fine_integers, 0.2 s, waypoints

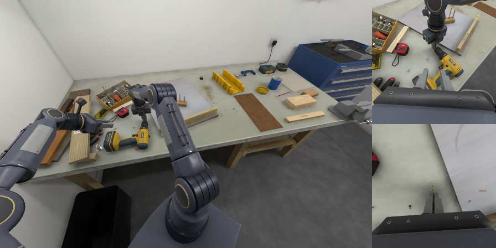R 592 -450 31, 0 0 -100, -76 -65 0, 2. L 591 -238 189, -1 -69 -73, -100 2 0, 30. Camera 17 -68 707, 36 -55 -75, -84 -55 0
59178,-44974,3117,-28519,13123,47,214,59115,-23826,18855,17608,-17895,6992,2989

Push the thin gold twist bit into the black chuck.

59127,-44819,3090,-28512,13109,100,4214,59102,-23794,18872,17609,-17893,6995,2989
